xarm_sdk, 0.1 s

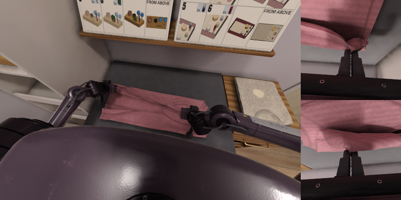R 390 -154 93, 62 -1 -79, 1 100 0, 3. L 479 338 66, 64 0 -77, 1 100 0, 2. Base. Head 11 62. Camera 117 13 660, 46 9 -88, 20 -98 0
right.set_servo_cartesian([390.5, -154.2, 93.1, -179.8, 38.2, 179.8])
right.set_gripper_position(23)
left.set_servo_cartesian([479.4, 338.4, 66.1, 180.0, 39.8, 179.6])
left.set_gripper_position(16)
base.move(0.0, 0.0, 0.0)
head.move(11.4, 61.9)

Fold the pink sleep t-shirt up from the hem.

right.set_servo_cartesian([370.9, -154.8, 81.0, -180.1, 37.1, 179.6])
right.set_gripper_position(0)
left.set_servo_cartesian([471.8, 338.0, 60.7, 180.0, 39.9, 179.7])
left.set_gripper_position(6)
base.move(-0.2, -0.1, 0.0)
